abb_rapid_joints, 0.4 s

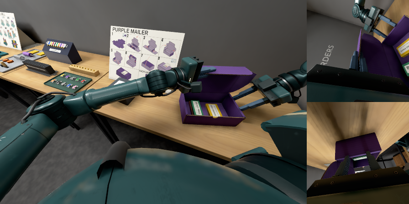R joints 79 114 -86 106 134 -78 -86, 279 -452 81, 22 61 -76, -94 34 0, 49. L joints 74 -3 -82 93 -146 13 -48, 362 -310 206, 8 -100 -2, -4 2 -100, 3. Torso joints 323. Base. Head -16 48. Camera 103 -20 400, 65 -19 -74, -28 -96 0
T_ROB_R: MoveAbsJ [79.1,114.4,-85.7,106.2,133.7,-77.5,-85.6], vmax, fine, tool0;
T_ROB_R: g_MoveTo 49.4;
T_ROB_L: MoveAbsJ [74.4,-3.0,-82.4,93.2,-145.8,13.4,-47.6], vmax, fine, tool0;
T_ROB_L: g_MoveTo 2.5;
Set_torso [323.5];
Set_base [0.0,0.0,0.0];
Set_head [-16.4,47.6];

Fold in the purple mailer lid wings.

T_ROB_R: MoveAbsJ [78.5,113.9,-86.9,106.5,132.3,-76.1,-85.7], vmax, fine, tool0;
T_ROB_R: g_MoveTo 49.9;
T_ROB_L: MoveAbsJ [65.1,-4.1,-80.2,89.6,-148.4,5.6,-71.3], vmax, fine, tool0;
T_ROB_L: g_MoveTo 0.0;
Set_torso [321.2];
Set_base [-0.2,-0.1,0.0];
